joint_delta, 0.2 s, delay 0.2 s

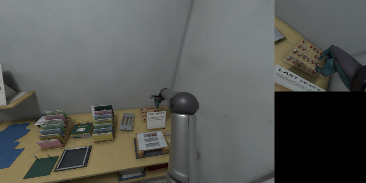R joints 13 43 2 73 13 33 -26, 699 -91 179, -8 -1 -100, 99 8 -8, 13, tips 15 27 124, 15 67 125, 7 43 74, -10 40 66, -21 40 59. Torso joints 658. Base. Camera 32 147 785, 84 -6 -54, -7 -100 0

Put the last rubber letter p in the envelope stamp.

R521654515389502465470501t500500500i500500500m500500500r500500500l500500500 B500500500
